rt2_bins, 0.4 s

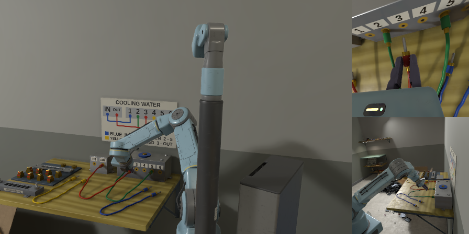R 606 -261 80, 21 -61 -77, -95 -31 -1, 15. Base. Camera -357 754 636, 55 -81 -20, -82 -57 2

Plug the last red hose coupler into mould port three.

0 130 117 118 128 129 131 254 128 128 128
